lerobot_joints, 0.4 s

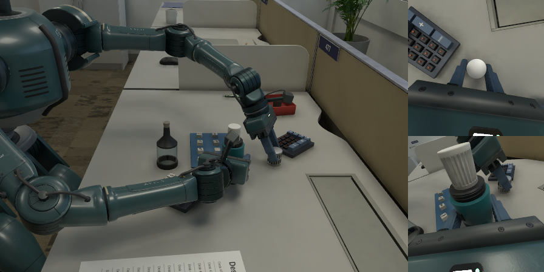R joints 56 18 -62 63 -51 48 -80, 571 66 55, 9 97 -22, 100 -10 0, 53. L joints 88 26 -98 68 -106 60 41, 665 156 30, 45 -5 -89, -11 -99 0, 37. Torso joints 251. Base. Camera 694 -758 528, -21 87 -45, 97 25 2
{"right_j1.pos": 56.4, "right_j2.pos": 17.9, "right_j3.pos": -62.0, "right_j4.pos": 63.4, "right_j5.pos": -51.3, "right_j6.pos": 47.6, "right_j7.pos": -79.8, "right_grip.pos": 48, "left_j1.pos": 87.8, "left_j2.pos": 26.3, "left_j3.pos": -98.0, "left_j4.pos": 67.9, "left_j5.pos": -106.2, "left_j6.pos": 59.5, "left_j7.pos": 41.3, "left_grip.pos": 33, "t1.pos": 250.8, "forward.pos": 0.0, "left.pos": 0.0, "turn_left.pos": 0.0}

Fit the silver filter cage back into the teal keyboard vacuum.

{"right_j1.pos": 56.3, "right_j2.pos": 17.8, "right_j3.pos": -62.1, "right_j4.pos": 63.3, "right_j5.pos": -51.4, "right_j6.pos": 47.5, "right_j7.pos": -79.9, "right_grip.pos": 40, "left_j1.pos": 90.3, "left_j2.pos": 26.7, "left_j3.pos": -96.9, "left_j4.pos": 68.7, "left_j5.pos": -104.8, "left_j6.pos": 62.3, "left_j7.pos": 40.6, "left_grip.pos": 0, "t1.pos": 250.8, "forward.pos": 0.0, "left.pos": -0.1, "turn_left.pos": 0.0}
